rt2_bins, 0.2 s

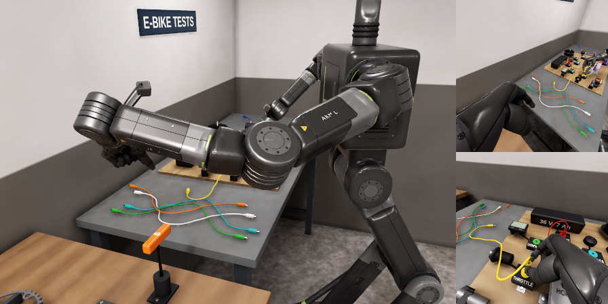R 297 -379 905, 15 52 -84, 94 -33 -4, 1, tips 15 36 124, 16 59 125, 7 46 62, -10 43 56, -22 42 51. L 541 230 1115, -44 -37 -82, -65 76 0, 11, tips 15 -29 125, 15 -66 126, 6 -44 74, -10 -40 66, -21 -39 60. Base. Camera 321 979 1421, 4 -94 -35, -100 -3 -2

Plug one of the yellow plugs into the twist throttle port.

0 127 132 123 130 131 128 254 128 128 128 128 128 128 128 128 128 128 128 128 128 128 128 128 128 128 128 128 128 225 128 128 128 128 128 128 128 128 128 128 128 128 128 128 128 128 128 128
